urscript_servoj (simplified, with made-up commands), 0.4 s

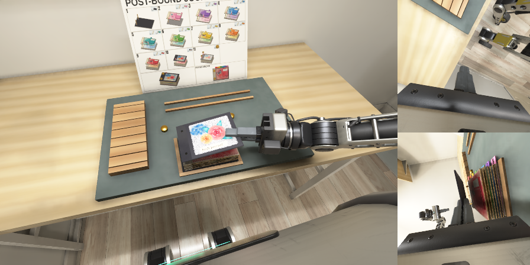R joints 66 80 -115 119 29 33 -72, 341 -165 880, 40 90 -16, -1 -17 -99, 2. L joints 93 78 -75 139 -76 101 -16, 280 269 1001, 0 -1 -100, -98 -21 0, 0. Torso joints 385. Base. Head -15 54. Camera 110 -19 1248, 56 -15 -81, -26 -96 0
right: servoj([1.1499, 1.3991, -2.0115, 2.0705, 0.5047, 0.5674, -1.2479])
right: rq_move(250)
left: servoj([1.6300, 1.3625, -1.3177, 2.4194, -1.3258, 1.7584, -0.2779])
left: rq_move(255)
set_torso([0.385])
set_base([0.000, 0.000, 0.0000])
set_head([-0.2676, 0.9473])

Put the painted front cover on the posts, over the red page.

right: servoj([1.1415, 1.3956, -2.0108, 2.0669, 0.5116, 0.5711, -1.2598])
right: rq_move(255)
left: servoj([1.6290, 1.3628, -1.3182, 2.4186, -1.3283, 1.7630, -0.2799])
set_base([0.000, 0.000, 0.0002])
set_head([-0.2653, 0.9466])
